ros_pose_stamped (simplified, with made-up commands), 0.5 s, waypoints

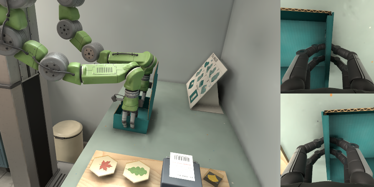R 467 -82 857, 0 -2 -100, 3 100 -2, 5, tips 19 -9 144, 18 11 143, -18 12 144, -18 -9 144. L 475 160 859, -11 6 -99, 0 100 6, 4, tips 19 9 145, 18 -11 143, -18 -11 142, -18 8 143. Base. Camera 600 -879 1381, -11 91 -41, 99 15 7
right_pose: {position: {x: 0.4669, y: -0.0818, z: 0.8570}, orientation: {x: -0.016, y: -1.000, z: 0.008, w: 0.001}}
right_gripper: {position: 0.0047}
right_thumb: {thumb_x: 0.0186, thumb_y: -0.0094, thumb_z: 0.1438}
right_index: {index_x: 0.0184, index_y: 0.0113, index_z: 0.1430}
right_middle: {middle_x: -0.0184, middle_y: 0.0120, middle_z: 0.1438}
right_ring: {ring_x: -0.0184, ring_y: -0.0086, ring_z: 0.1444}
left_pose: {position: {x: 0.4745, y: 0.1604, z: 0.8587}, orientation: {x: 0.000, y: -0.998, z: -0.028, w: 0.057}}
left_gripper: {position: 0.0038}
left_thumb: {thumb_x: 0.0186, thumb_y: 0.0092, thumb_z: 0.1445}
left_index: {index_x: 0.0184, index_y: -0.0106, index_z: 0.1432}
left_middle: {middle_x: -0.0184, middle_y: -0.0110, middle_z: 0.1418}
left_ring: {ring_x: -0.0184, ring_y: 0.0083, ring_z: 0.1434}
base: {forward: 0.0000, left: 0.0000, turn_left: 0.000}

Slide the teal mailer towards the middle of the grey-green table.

right_pose: {position: {x: 0.4674, y: -0.0809, z: 0.8565}, orientation: {x: -0.016, y: -1.000, z: 0.007, w: -0.001}}
right_gripper: {position: 0.0000}
right_thumb: {thumb_x: 0.0185, thumb_y: -0.0016, thumb_z: 0.1404}
right_index: {index_x: 0.0184, index_y: 0.0019, index_z: 0.1394}
right_middle: {middle_x: -0.0184, middle_y: 0.0012, middle_z: 0.1387}
right_ring: {ring_x: -0.0184, ring_y: 0.0051, ring_z: 0.1376}
left_pose: {position: {x: 0.4748, y: 0.1596, z: 0.8584}, orientation: {x: -0.001, y: -0.998, z: -0.027, w: 0.058}}
left_gripper: {position: 0.0000}
left_thumb: {thumb_x: 0.0188, thumb_y: -0.0048, thumb_z: 0.1375}
left_index: {index_x: 0.0184, index_y: 0.0101, index_z: 0.1324}
left_middle: {middle_x: -0.0184, middle_y: 0.0116, middle_z: 0.1297}
left_ring: {ring_x: -0.0184, ring_y: -0.0167, ring_z: 0.1294}
base: {forward: 0.1024, left: -0.0085, turn_left: 0.000}
